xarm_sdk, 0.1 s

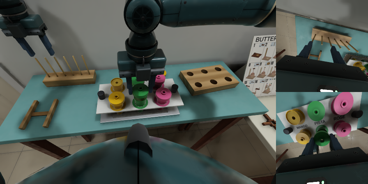R 353 -7 136, 0 0 -100, 12 -99 0, 51. L 521 370 160, 0 1 -100, 10 -99 -1, 62. Base. Head 0 50. Camera 106 0 418, 64 0 -77, 0 -100 0
right.set_servo_cartesian([353.1, -6.7, 136.5, -180.0, 0.0, 7.0])
right.set_gripper_position(391)
left.set_servo_cartesian([520.7, 369.8, 159.9, -179.7, -0.2, 5.8])
left.set_gripper_position(479)
base.move(0.0, 0.0, 0.0)
head.move(0.1, 50.0)

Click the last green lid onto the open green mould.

right.set_servo_cartesian([353.7, -7.3, 134.1, -180.0, 0.0, 7.0])
right.set_gripper_position(319)
